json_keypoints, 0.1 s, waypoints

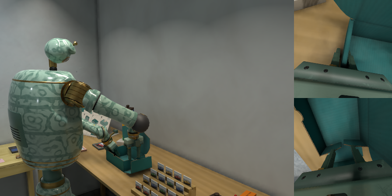R 433 -168 839, 1 0 -100, 99 -16 1, 49. L 475 52 783, 55 -3 -84, -18 -98 -9, 18. Base. Camera -571 -1318 1459, 69 71 -17, 72 -70 -1
{"right": {"points": [432.3, -167.6, 959.0, 399.0, -162.2, 838.8, 467.5, -173.3, 839.3]}, "left": {"points": [409.4, 55.1, 883.4, 471.8, 33.3, 781.4, 478.6, 70.7, 784.7]}, "base": [0.0, 0.0, 0.000]}

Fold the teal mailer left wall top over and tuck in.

{"right": {"points": [433.0, -168.7, 951.5, 398.0, -163.1, 831.6, 467.5, -174.2, 831.4]}, "left": {"points": [409.9, 52.7, 869.0, 475.8, 33.9, 768.7, 482.1, 70.9, 773.0]}, "base": [-0.1, 0.1, 0.001]}
